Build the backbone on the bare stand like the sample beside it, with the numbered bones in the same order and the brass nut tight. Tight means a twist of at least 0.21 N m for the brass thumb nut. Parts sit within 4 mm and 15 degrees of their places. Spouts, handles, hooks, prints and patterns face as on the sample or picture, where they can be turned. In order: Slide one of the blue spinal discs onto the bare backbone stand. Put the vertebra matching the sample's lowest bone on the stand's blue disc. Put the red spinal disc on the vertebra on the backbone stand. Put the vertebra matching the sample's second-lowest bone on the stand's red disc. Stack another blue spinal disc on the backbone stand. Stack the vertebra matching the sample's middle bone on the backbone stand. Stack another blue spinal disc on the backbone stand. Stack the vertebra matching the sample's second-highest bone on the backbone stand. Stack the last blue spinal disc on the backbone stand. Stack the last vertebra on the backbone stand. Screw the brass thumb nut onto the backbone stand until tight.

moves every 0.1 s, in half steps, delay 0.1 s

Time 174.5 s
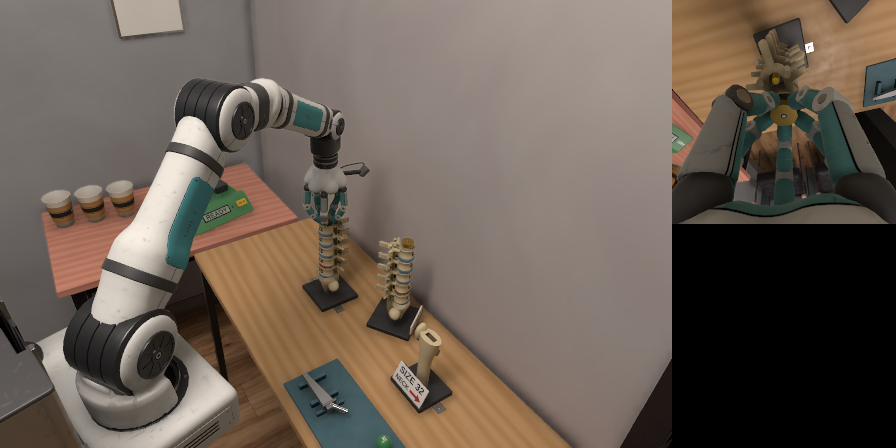C534 R489668514500600500432500427023t500479647i519494647m511516647r490516647l482494647e450567428

R500498497498606501500t500513493i484505491m490485490r510483489l518506490
R499498496498606501500t500516492i481506489m488483488r512480487l521507488
R501498494500608500500t500516491i480507488m488482487r512479486l521507487
R501498494499608498500
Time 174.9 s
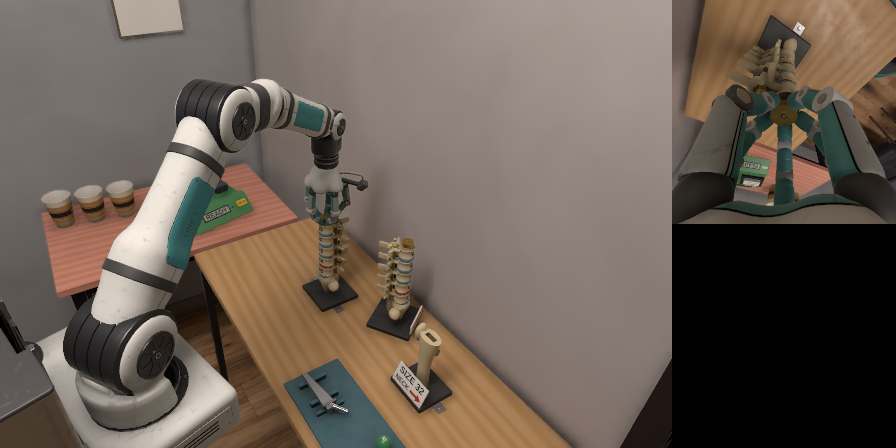C534 R489669514499600500400499494023t500480647i518494646m511516646r490516647l482494647e450567428

R501498494498606501500
R501498494498606501500
R501498494500608500500
R499498496500608500500
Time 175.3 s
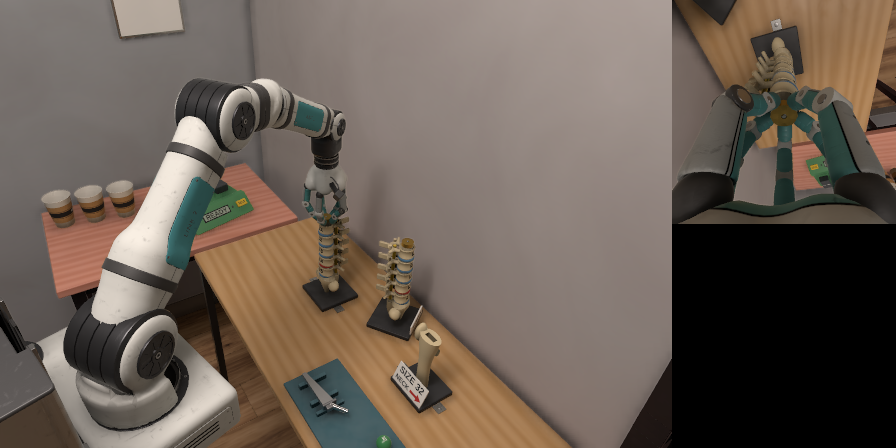C534 R490669514499600500425499567023t500480646i518494646m511516646r490516647l482494647e450567428

R499496496498606501500
R499498496498606501500
R499498496500608500500
R499496496500608500500
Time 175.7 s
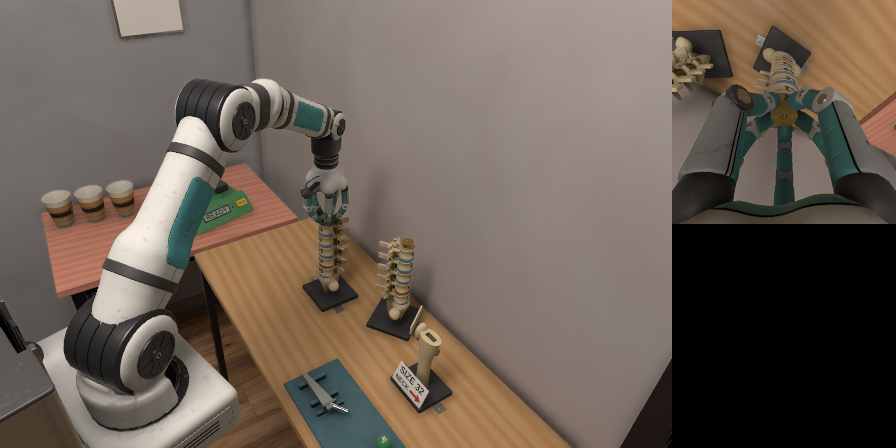C534 R490669514499600500495500600023t500480646i518494646m511516646r490516647l482494647e450567428

R499496496498606501500
R499498496498606501500
R499498496500608500500
R499496496500608500500
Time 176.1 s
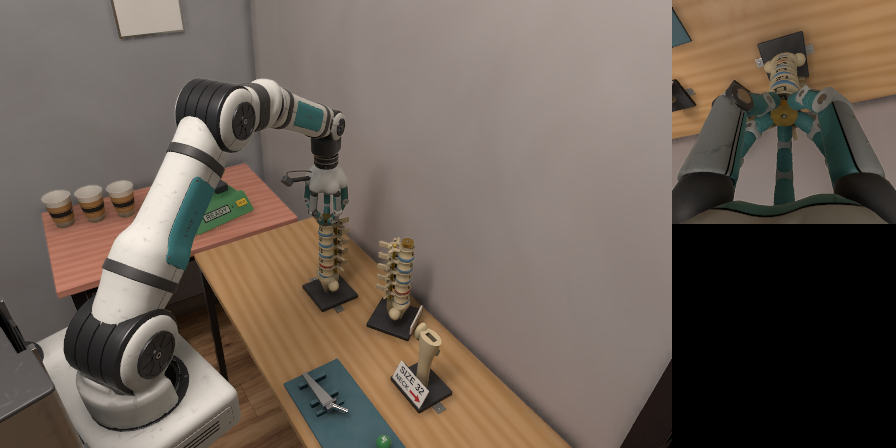C534 R490669514500600500568500574023t500480646i519494646m511516646r490516647l482494647e450567428

R499496496501608502500
R499498496501606502500
R499498496500606500500
R499496496500608500500
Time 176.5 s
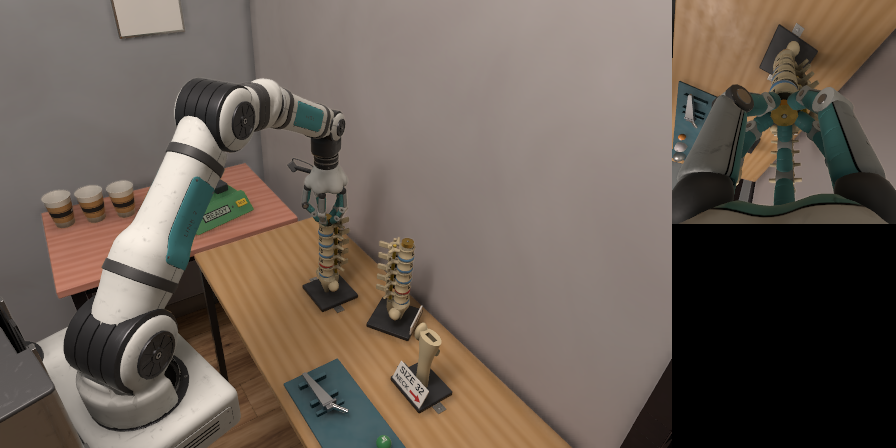C534 R490669514500600501600500503023t500480647i519494647m511516646r490516647l482494646e450567427

R500496497500608500500m489481487r511479486l520509487
R500496497500606500500
R500496497500606500500
R500498497500608500500
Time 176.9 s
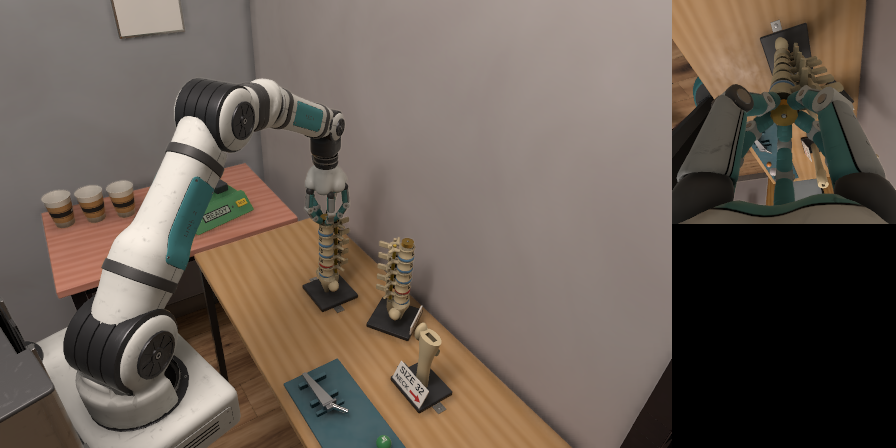C534 R490669514500600500572500431023t500480647i519494647m511516646r490515647l482494646e450567428

R500498497500608500500
R500496497500608500500
R500496497500590500500
R500496497500550500500
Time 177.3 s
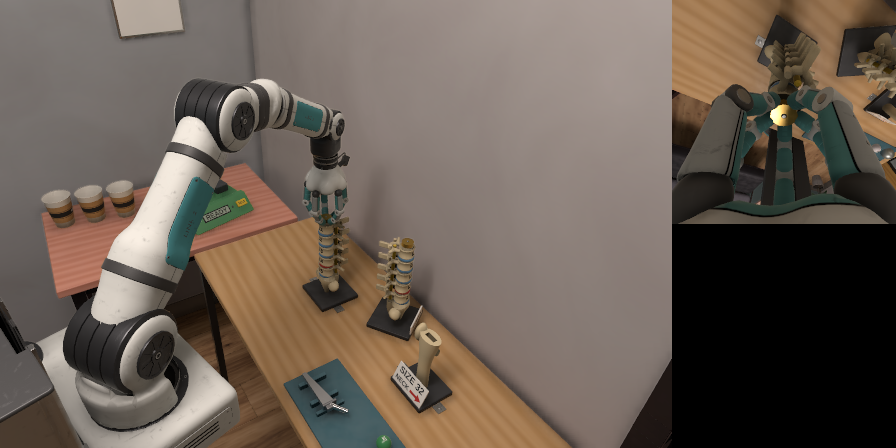C534 R489669514500600500501500400023t500480647i519494647m511516646r490515647l482495647e450567428

Rt500514493i481507489m489483489r509480487l519507489
Rt500511495i485505492m492487492r506483490l514506492
hold
Rt500507497i491503496m495492496r504489495l509504496
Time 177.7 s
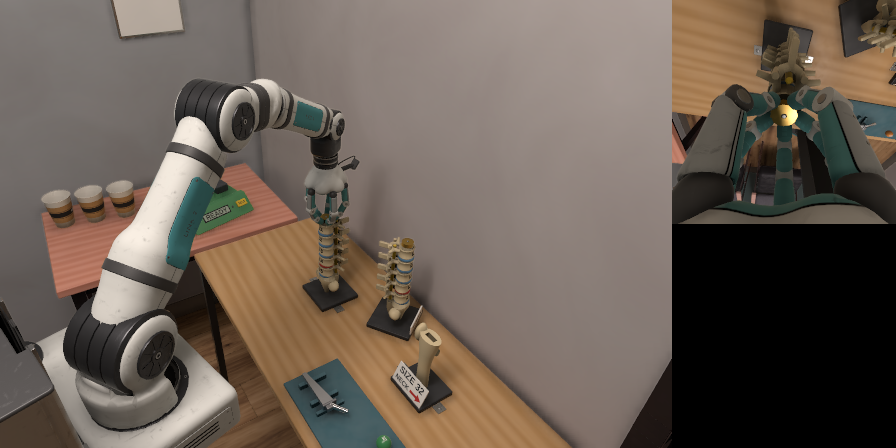C534 R489669514500600500479500402023t500479647i519494647m511516646r490515647l482494647e450567428

Rt500502499i498501499m499498499r501498499l502501499
Rt500500499i501500500m501500500r501500500l500500499
Rm501500500r500501500
Rt500499499i501500499m501500499r500500499l500500499
Rm501500499r500500499l500500499
Rt500496500i504499499m502503499r498503499l497499500
Rt500494500i506498500m504506500r494507499l493498500
Rt500495500m504505500
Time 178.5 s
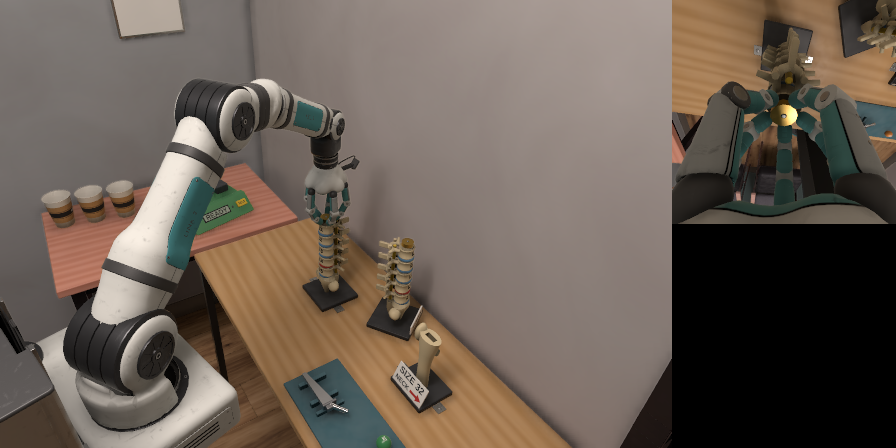C534 R490669514500600500480500402031t500475647i522493646m513519646r488518647l478493647e450567428

Rt500498500r496503500l496499500
R499498496500484500500m501501500r499501500
R499498496500444500500r500499500
R500498497501408502500
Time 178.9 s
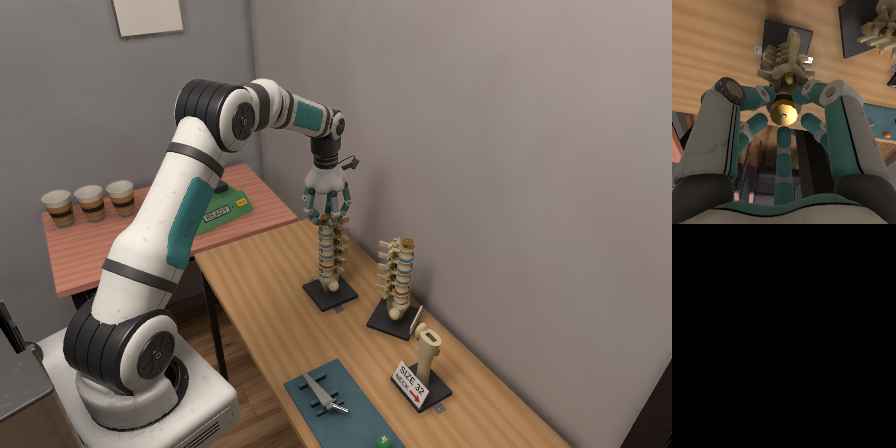C534 R490669514500600500484500401041t500472647i526492647m517523646r483523647l473492647e450567428

R500498497503394500500
R502498496502394499500
R500498497500394500500
R500498497500394500500
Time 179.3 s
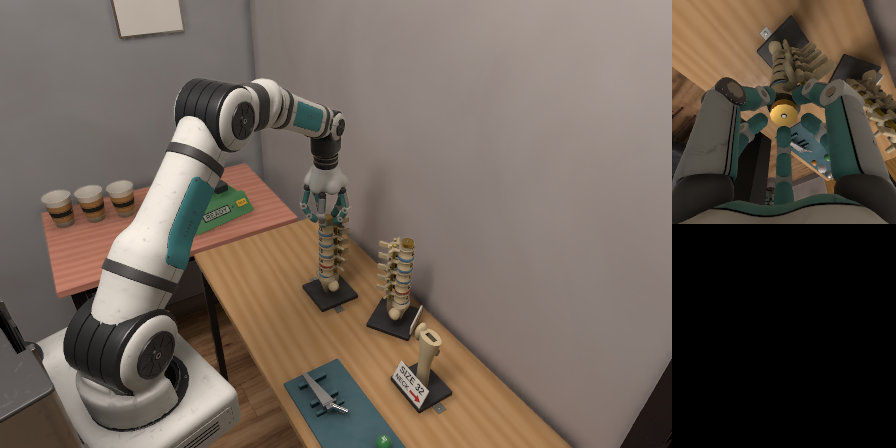C534 R490669514500600500553500415040t500472647i527492647m517523646r483522646l473492647e450567428

R500498497500392500500
R500496497502392499500
R500496497503394500500
R499498496500394500500
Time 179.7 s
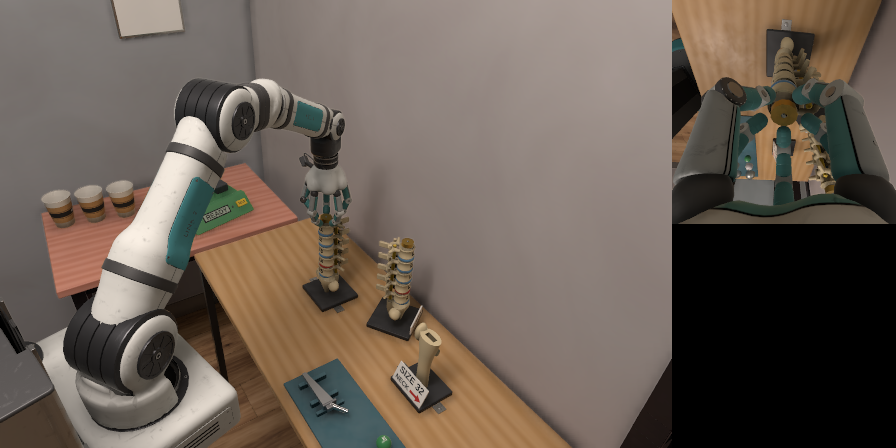C534 R490669514500600500598500479040t500472647i527492647m517523646r483522646l473492647e450567428

R500498497500394500500
R500498497500392500500
R500498497500392500500
R500498497500394500500
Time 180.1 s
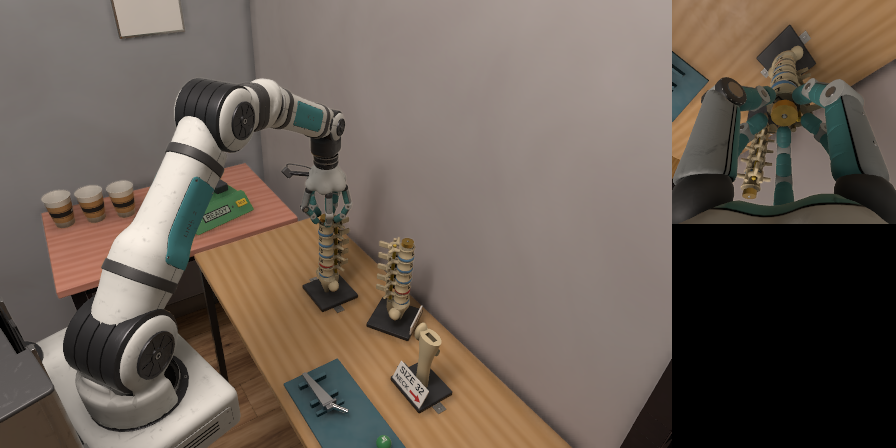C534 R490669514500600500584500555040t500472647i527492647m517523646r483522646l473492647e450567428

R500496497500394500500
R500498497502394499500
R499498496502392499500
R499498496500392500500
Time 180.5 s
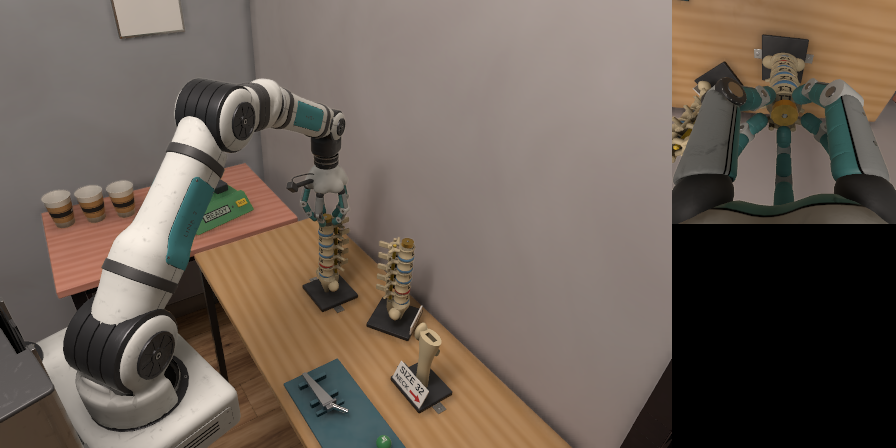C534 R490669514500600500520500598040t500472647i527492647m517523646r483522646l473492647e450567428

R500496497500394500500
R500498497500394500500
R500498497500394500500
R500498497500392500500
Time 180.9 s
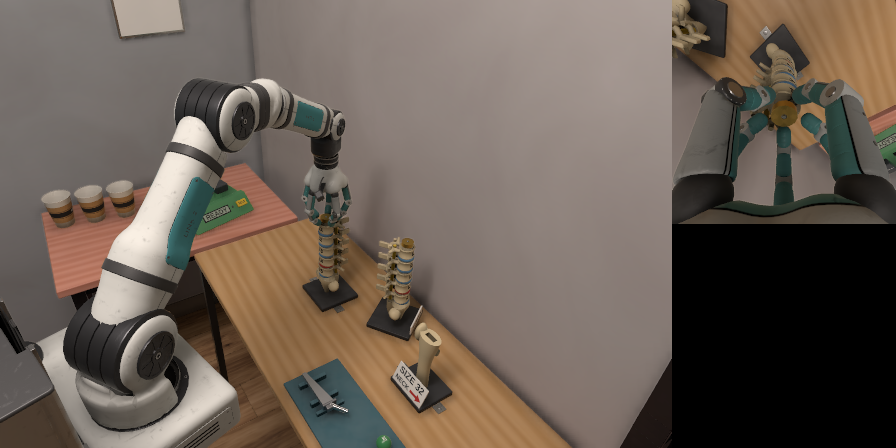C534 R490669514500600500444500583040t500472647i527492647m517523646r483522646l473492647e450567428

R500498497500392500500
R499498496500394500500
R499498496503394500500
R500496497503392500500
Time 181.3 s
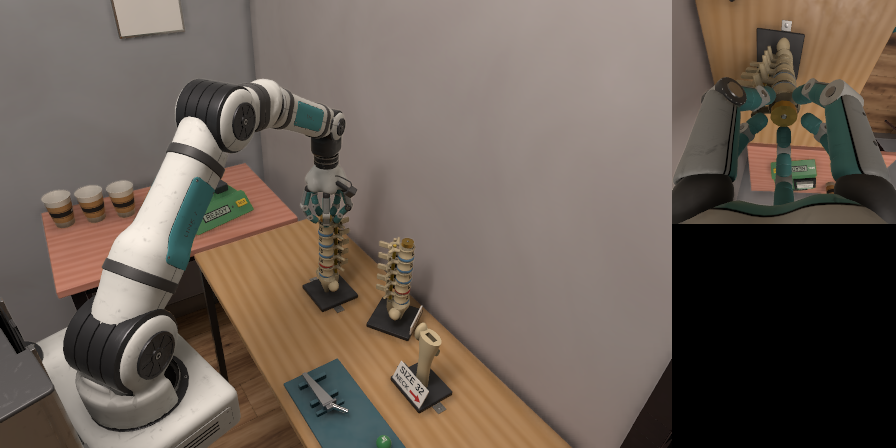C534 R490669514500600500402500519040t500472647i527492647m517523646r483522646l473492647e450567428

R500496497500392500500
R500498497500394500500
R500498497502398499500
R500498497502434499500
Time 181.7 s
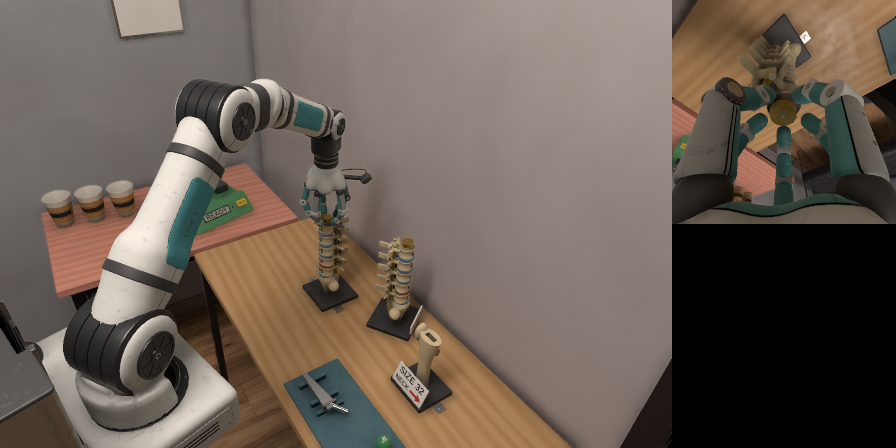C534 R490669514499600500418499443040t500472647i527492647m517523646r483522646l473492647e450567428

R499496496500474500500
hold
R500498497
Rt500501500i499500500r501499500l501500500
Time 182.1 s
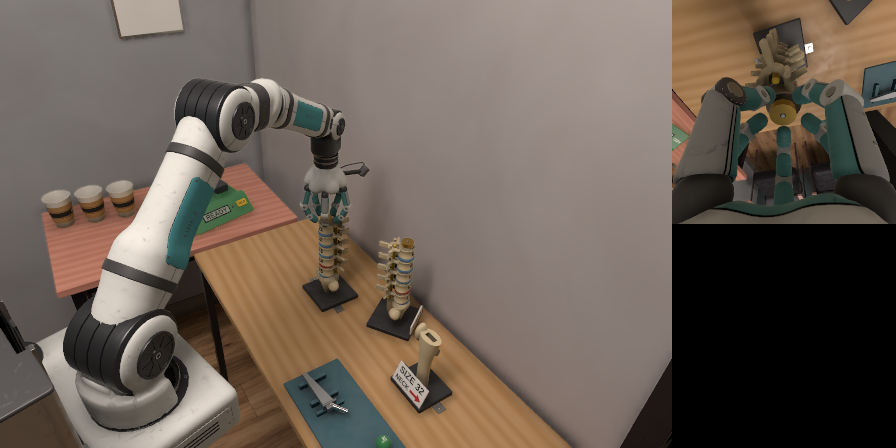C534 R490668514500600500439500421040t500472647i527492647m517523646r483522646l473492647e450567428

Rt500505500i495501500m498497500r503497500l505501500
Rr503496500
Rt500505500i495502500m497496500r503496500l505501500
Rt500505500i495502500m497496500r503496500l505502500
Rt500505500i495502500r503496500l505502500
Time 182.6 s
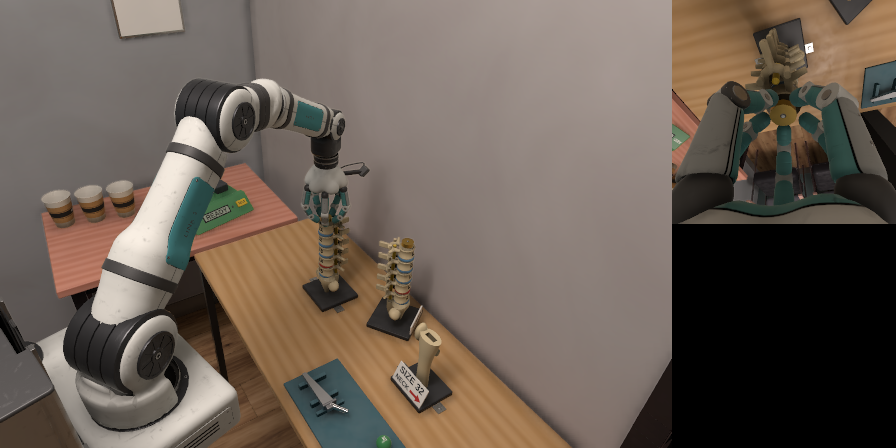C534 R490669514500600500439500421032t500477647i522493647m515520646r486519647l478493647e450567428

Rt500501500i495502500m497496500r503496500l501500500
Ri499500499m497496500r500500499
Rt500499499m497496500r500500499
Rt500504498i494502497m498498498r503496497l506502497
Rt500510495i486505493m494492494r508489494l514505493
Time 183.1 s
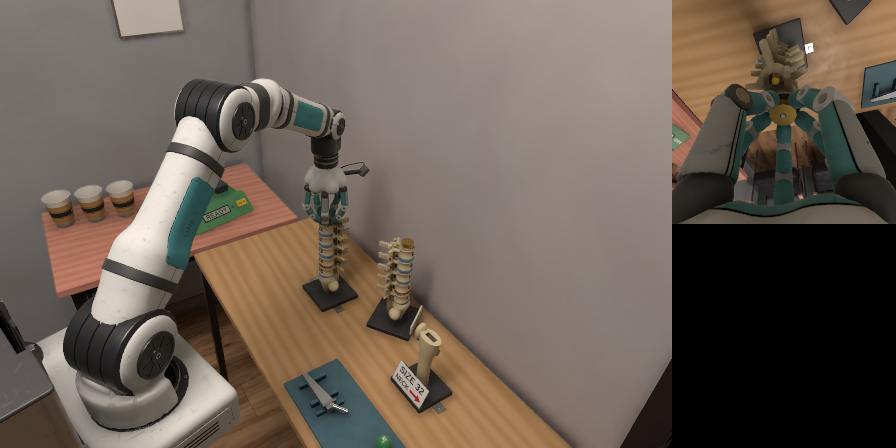C534 R490668514500600500438500421026t500478647i520493647m511516647r487517647l478493647e450567428

Rt500513494i482506491m492489492r511486492l518506491
R500496497500504500500
R500496497500540500500m491488492r510487492
R500496497500582500500i483504491r510486492l517504491
R500496497500602500500t500512494i481505490m490487491r510485490l519504490
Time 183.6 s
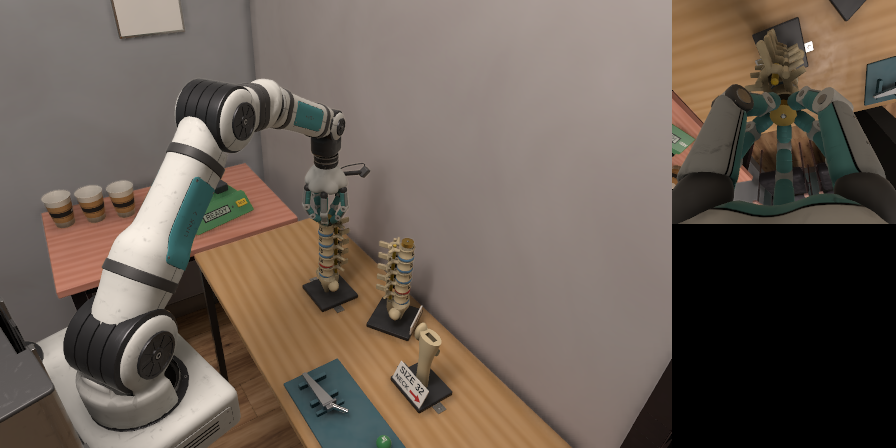C534 R490669514500600500430499429023t500480646i519495647m512515646r489516646l480495647e450567428

R500496497500606500500t500514493i479506488m488485489r512483489l521504488
R500498497500608500500t500515492i478506487m487485488r512482487l522505487
R500498497500608500500l522504487
R500496497500606500500
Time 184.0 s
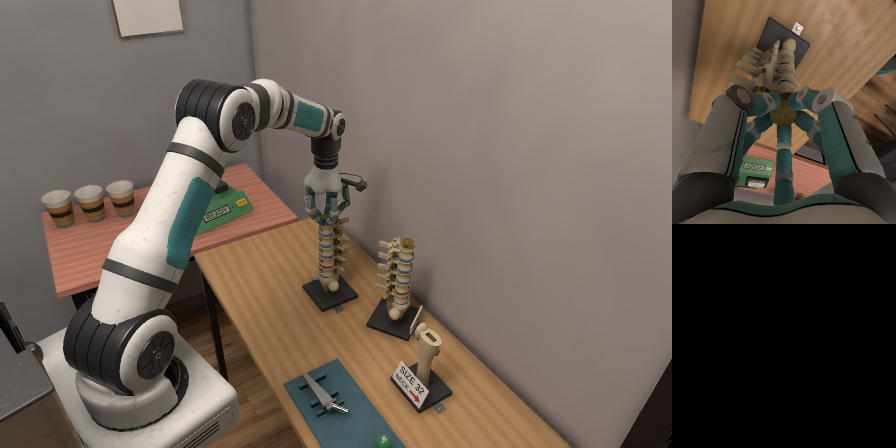C534 R489669514499600500400499498022t500481646i519495647m512515646r489516646l481495647e450567428

R502496496500606500500r512482488
R502496496500608500500
R502496496500608500500
R501496494500608500500
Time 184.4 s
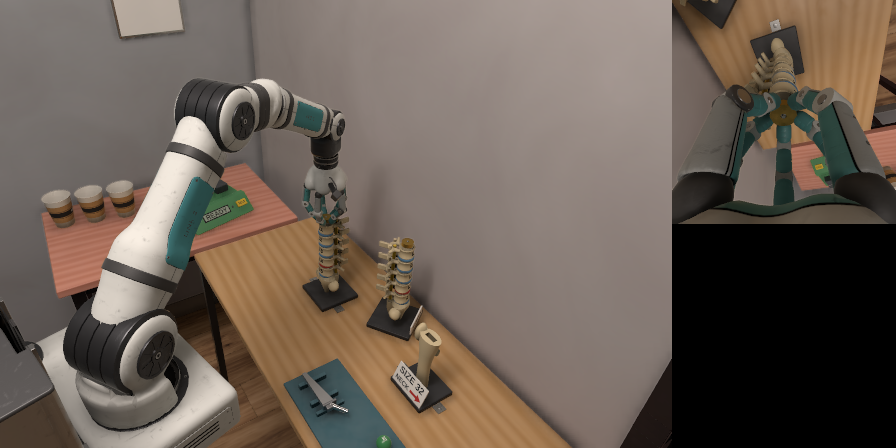C534 R489669514499600500429499570022t500481646i519495647m511515646r489515646l481495647e450567428

R501496494500608500500
R501496494498606501500
R501496494498606501500
R501496494500608500500
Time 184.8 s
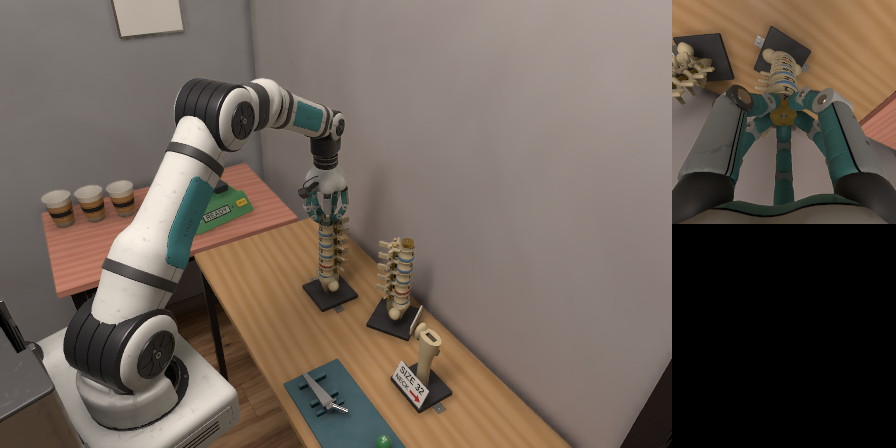C534 R489669514500600500500500600022t500481646i519495647m511515646r489515646l481495647e450567428

R501496494500608500500
R501496494500608500500
R501496494500608500500
R501496494500606500500i478505487m487485488r513483488l522503488
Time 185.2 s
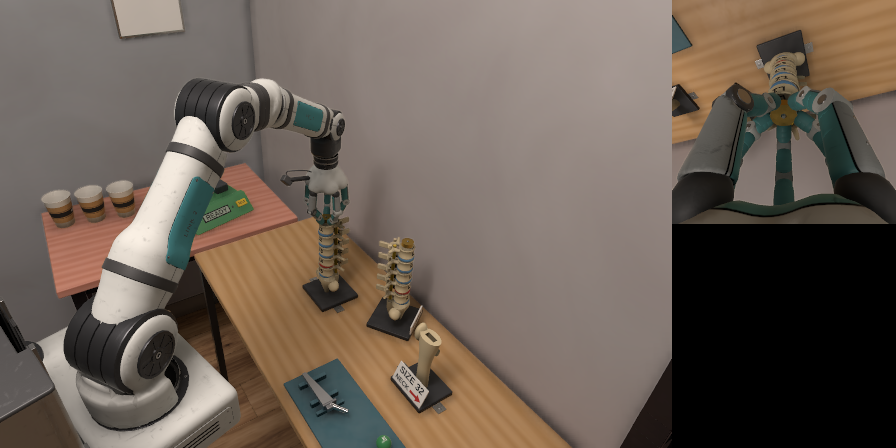C534 R490669514500600500571500570022t500481646i519495647m511515646r489515646l481495646e450567428

R501496494501606502500
R499496496501608502500
R499496496500608500500
R499496496498606501500
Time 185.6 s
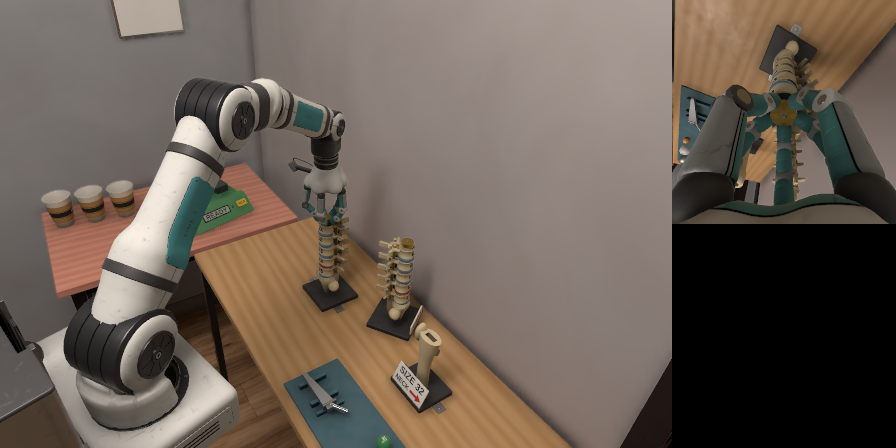C534 R490669514500600501600500498022t500481646i519495647m511515646r489515646l481494646e450567427

R499496496498606501500
R499496496500608500500
R499496496500608500500
R499496496500608500500
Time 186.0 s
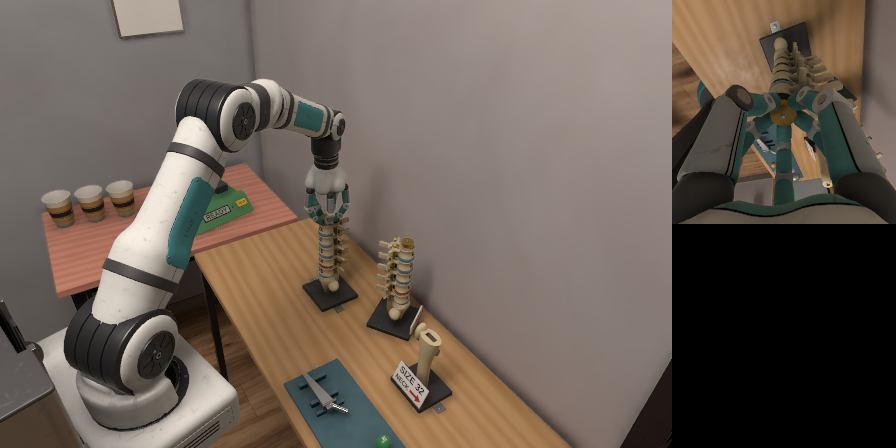C534 R490669514500600500569500428022t500480646i519495647m511515646r489515646l481494647e450567428

R499496496500608500500
R499496496500606500500
R499496496500582500500i478504487l522503487
R500496497500542500500
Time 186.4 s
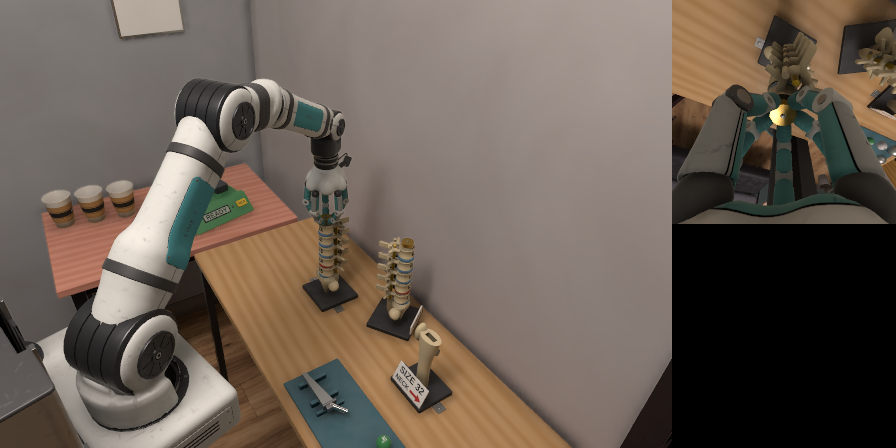C534 R490669514500600500497500400022t500480646i519495647m511515646r489515646l481494647e450567428

hold
hold
hold
hold
hold
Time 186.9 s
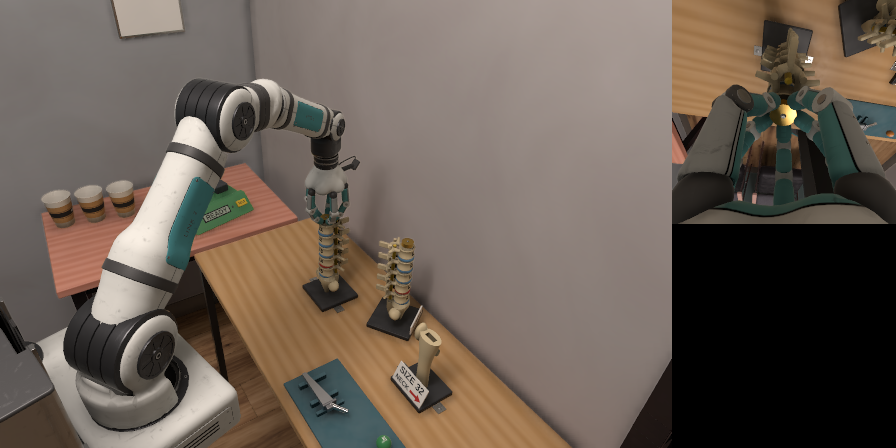C534 R490669514500600500479500402022t500480646i518494647m511515645r489515646l481494647e450567428

hold
Rm486486489l523502487
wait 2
Rt500508497i488502495m493493495r507491495l512501495
Rt500501500i499500500m500499500r501500500l500501500
Rt500499500i501500500m501500500r500501500l499500500
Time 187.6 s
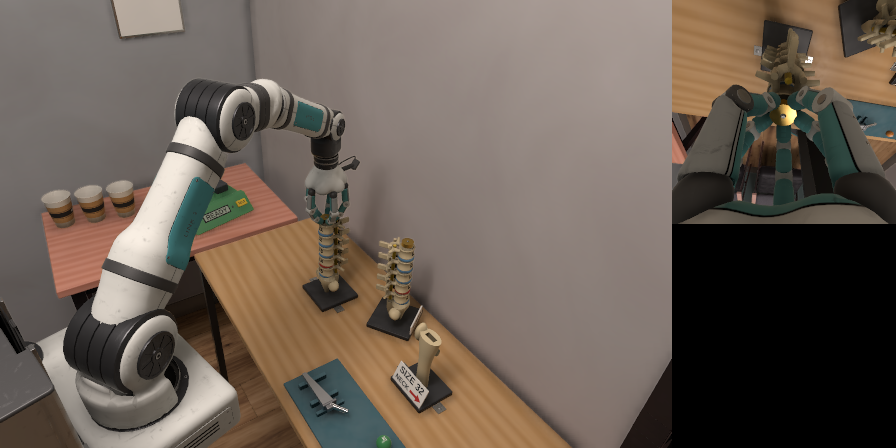C534 R490669514500600500479500402023t500480647i519494647m511515646r488515647l480494647e450567428

Rm500500499
Rt500499499i500500499m500500499r500500499l500499499
Ri501499499m500501499r500500499l500499499
Rt500495499i505498499m503504499r497504499l496498499
Rt500494500i507497499m504507500r496506499l494498499
Rt500495500i505498500m504505501r496506500l495498500
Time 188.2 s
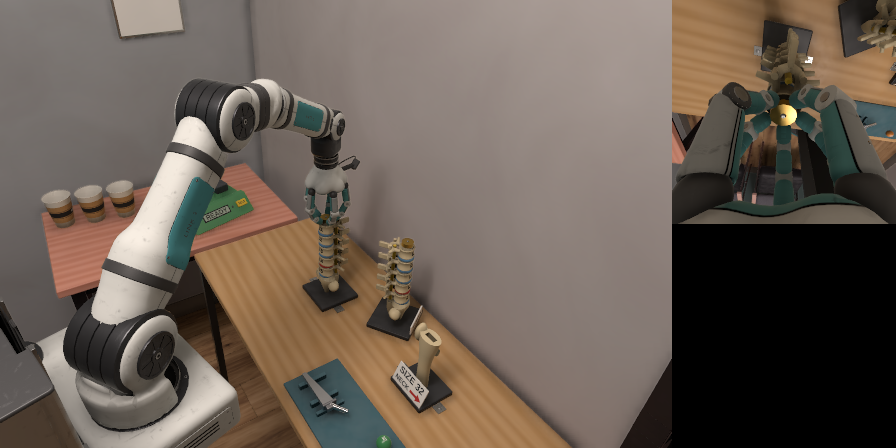C534 R490669514500600500479500402028t500477646i522494646m513517645r487518646l478493647e450567428

Rm502503501r498503500l498499500
R500496497500476500500r499501501
R500496497500434500500
R499498496500404500500
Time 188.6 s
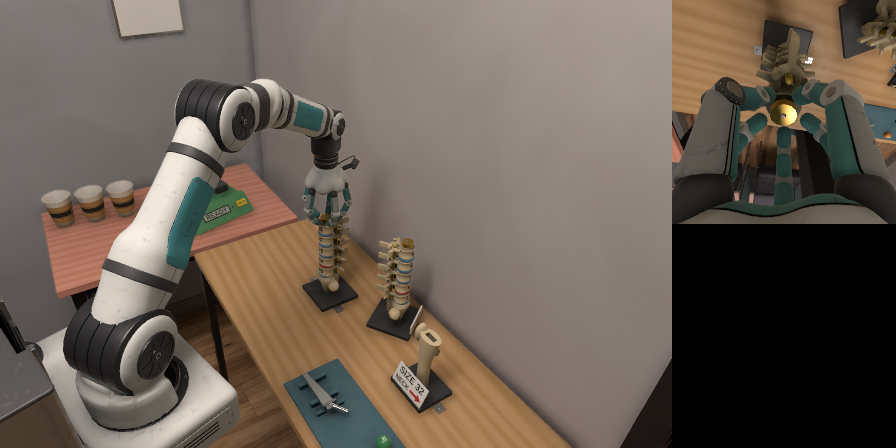C534 R490668514500600500492500400040t500472646i526492646m516522646r483523646l474491646e450567428

R499498496500396500500
R500498497503394500500
R500498497503392500500
R500498497500392500500
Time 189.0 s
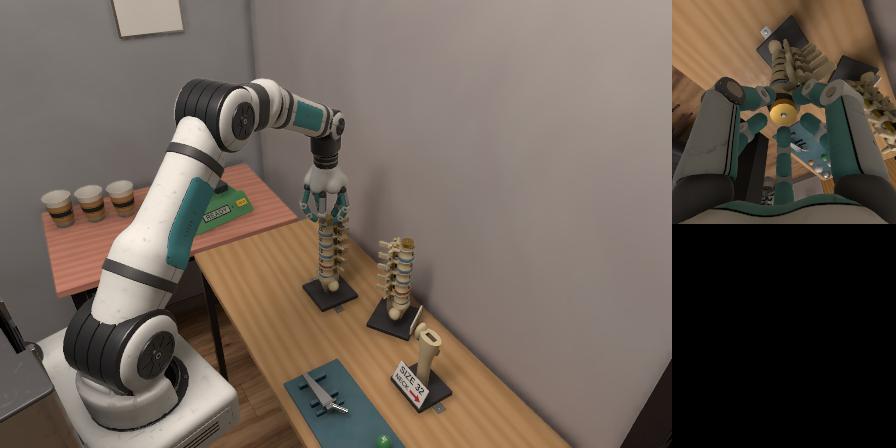C534 R490668514500600500556500417040t500472646i526492646m516522646r483523647l474491646e450567428

R500496497500394500500
R500498497500394500500
R500498497502394499500
R500498497502392499500
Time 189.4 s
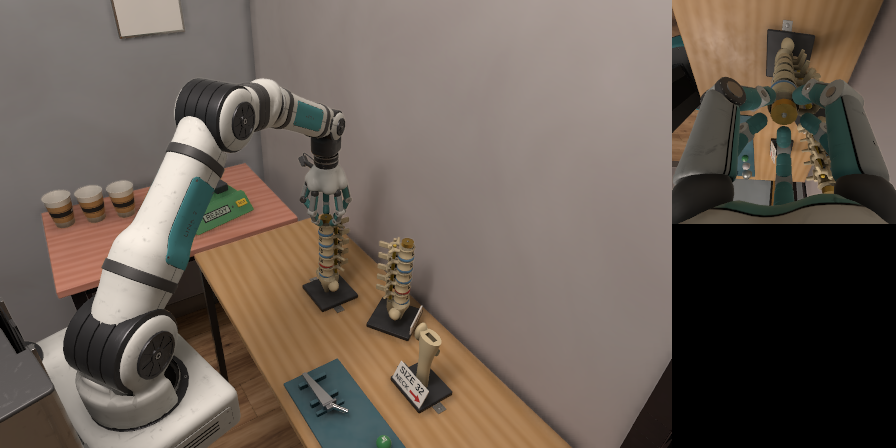C534 R490669514500600500600500491040t500472646i526492646m516522646r483523647l474491646e450567428

R500496497500392500500
R500496497500394500500
R500498497500394500500
R499498496500394500500
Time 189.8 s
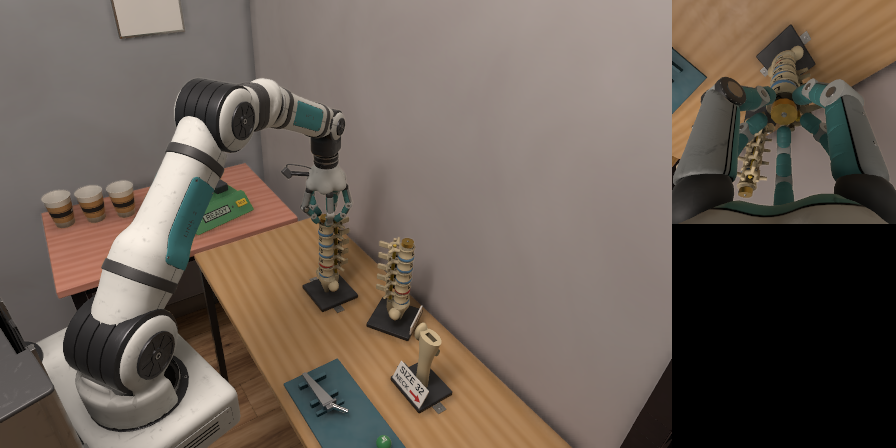C534 R490668514500600500582500557040t500472646i526492646m516522646r483523647l474491646e450567428

R499498496500392500500
R500498497500392500500
R500498497500394500500
R500498497500394500500
